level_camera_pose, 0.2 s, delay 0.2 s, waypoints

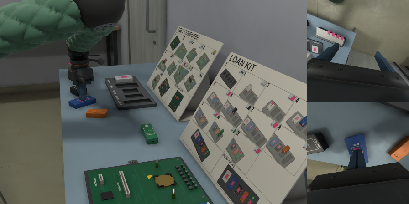R -275 436 1175, 0 100 0, 69 0 -72, 3. L -530 108 1683, 0 100 0, -41 0 91, 110. Camera 466, 0 36 93, 100 0 0
R431609544500600500569500428003 L368527671500600500459500591110

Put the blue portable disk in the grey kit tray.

R431608544500600500570500428006
